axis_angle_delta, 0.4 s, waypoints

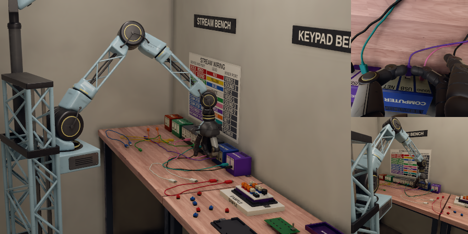R 702 -224 46, 2 -5 -100, 22 97 -5, 8, tips 0 -18 159, 30 94 176, 0 13 161, -30 94 176. Base. Camera -899 -2158 818, 57 79 -23, 81 -58 1

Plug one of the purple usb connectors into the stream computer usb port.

position: -0.8 0.3 0.0; rotation: 0.01 -0.97 -0.25 1.0; gripper: 0.0; thumb: 0.0 1.8 -1.3; index: 0.0 0.0 0.0; middle: 0.0 -2.6 -1.8; ring: 0.0 -0.1 0.0
base: 0.0 0.0 0.0
